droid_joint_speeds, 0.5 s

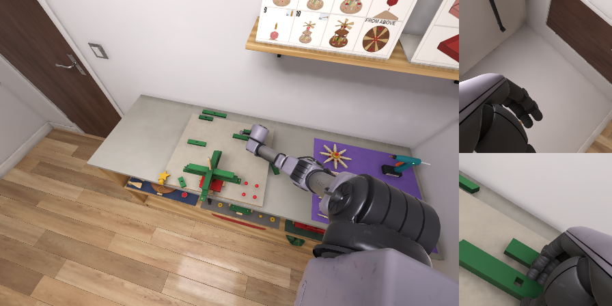R joints 6 35 52 0 -42 80, 404 -686 35, 13 2 -99, 25 -97 1, 21, tips 15 29 124, 22 65 125, 5 65 124, -11 40 64, -27 38 58. L joints -14 9 135 0 -40 0, 478 294 345, 69 8 -72, -73 12 -68, 42, tips 15 -18 124, 23 -76 125, 5 -75 125, -13 -76 122, -34 -76 109. Torso joints 645. Base. Head -60 58. Camera 194 -60 894, 27 -47 -84, -87 -50 0

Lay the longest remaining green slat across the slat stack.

[-0.14, 0.11, 0.32, 0.12, -0.21, 0.03, 0.94, 0.000, 0.003, -0.001, 0.000, -0.005, -0.001, 0.000, -0.004, -0.001, 0.000, 0.002, -0.009, 0.000, 0.000, -0.006, 0.00, 0.00, 0.00, 0.00, 0.00, 0.00, 0.56, 0.000, 0.000, 0.000, 0.000, 0.000, 0.000, 0.000, 0.000, 0.000, 0.000, 0.000, 0.000, 0.000, 0.000, 0.000, 0.000, 0.000, 0.000, 0.000, 0.00, 0.00]
